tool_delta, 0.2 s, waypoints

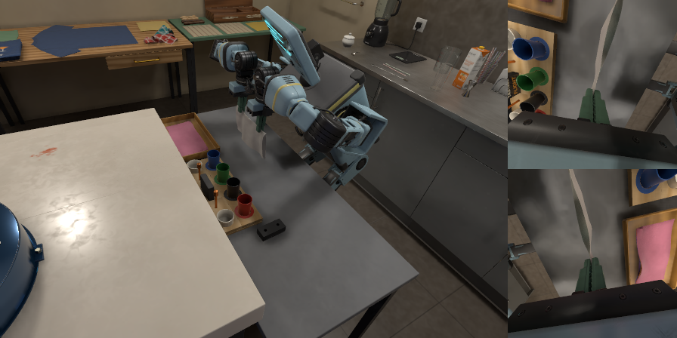R -9 631 1133, -4 100 -1, -87 -4 -49, 2. L 68 630 988, -4 100 -3, 87 5 49, 2. Base. Camera 1604, 5 65 76, 100 -7 0

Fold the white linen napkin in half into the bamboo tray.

R500500500500500500498 L499499500500500500498 B500468500
